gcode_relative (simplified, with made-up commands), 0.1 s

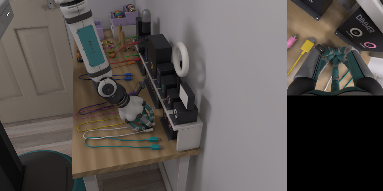R 626 -205 18, 57 1 -82, -23 -96 -18, 10, tips 0 -14 145, 11 -4 144, 7 9 144, -7 12 144, -9 -5 143. Base. Camera 469 -896 682, 16 78 -60, 97 -22 -2

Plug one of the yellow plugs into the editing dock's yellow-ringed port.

G91 G1 X-0.7 Y-0.1 Z1.9 A-0.2 B-0.4 C0.0 S0.0
